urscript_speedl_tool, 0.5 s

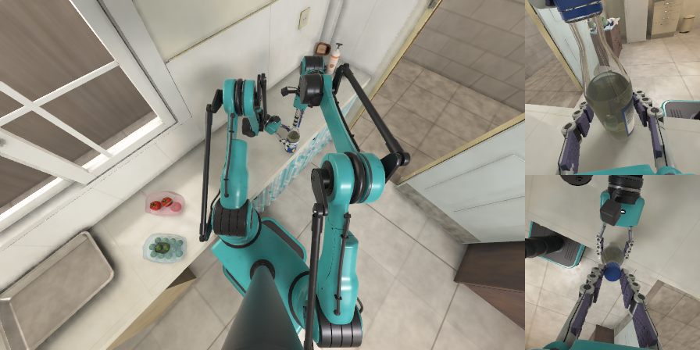R 162 635 555, 0 100 0, 49 0 87, 30. L 164 779 554, 82 42 -39, -43 0 -90, 62. Camera 877, 0 91 41, 100 0 0

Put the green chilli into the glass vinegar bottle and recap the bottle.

speedl(in_tool([-0.001, -0.002, 0.000, 0.00, 0.00, 0.03]), a=5) # right
rq_move(210) # right
speedl(in_tool([0.000, 0.000, 0.000, 0.00, 0.00, 0.00]), a=5) # left
rq_move(138) # left
